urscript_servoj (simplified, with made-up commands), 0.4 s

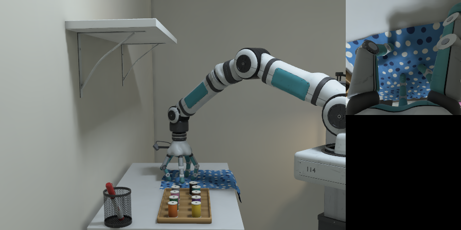R joints 88 60 64 -1 56 112, 76 -682 965, -1 0 -100, -94 35 1, 81, tips 0 -47 147, 112 -36 130, 27 38 147, -31 40 147, -113 -36 129. Torso joints 801. Camera 1167 538 1410, -65 -75 -12, -75 66 -2
servoj([1.5441, 1.0469, 1.1172, -0.0088, 0.9782, 1.9573])
rq_move(125)
set_thumb([0.000, -0.047, 0.147])
set_index([0.112, -0.036, 0.130])
set_middle([0.027, 0.038, 0.147])
set_ring([-0.031, 0.040, 0.147])
set_little([-0.113, -0.036, 0.129])
set_torso([0.801])

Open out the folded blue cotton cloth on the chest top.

servoj([1.5106, 1.1317, 0.9654, 0.0008, 1.0438, 1.9802])
rq_move(127)
set_thumb([0.000, -0.049, 0.147])
set_index([0.113, -0.037, 0.129])
set_middle([0.028, 0.038, 0.147])
set_ring([-0.028, 0.037, 0.147])
